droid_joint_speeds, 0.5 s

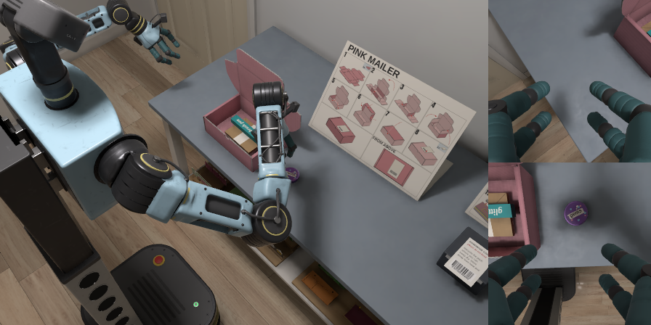R joints 43 40 -44 110 55 -106 140, 468 -192 969, 11 0 -99, -3 -100 0, 64, tips 18 -41 131, 19 40 131, -19 41 131, -19 -40 131. L joints 0 62 -1 110 74 -64 71, 503 334 967, 49 -34 -81, -58 -82 0, 39, tips 19 28 131, 19 -28 131, -19 -28 131, -19 28 131. Torso joints 753. Base. Camera -100 -769 1981, 37 47 -80, 75 -66 -4

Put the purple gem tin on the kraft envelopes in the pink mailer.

[-0.04, -0.25, -0.09, -0.71, -0.23, 0.34, -0.03, 0.42, 0.000, 0.000, 0.000, 0.000, 0.000, 0.000, 0.000, 0.000, 0.000, 0.000, 0.000, 0.000, -0.01, 0.00, 0.01, 0.00, 0.00, 0.00, 0.00, 0.65, 0.000, 0.000, 0.000, 0.000, 0.000, 0.000, 0.000, 0.000, 0.000, 0.000, 0.000, 0.000, 0.000, 0.000, 0.000, 0.000]
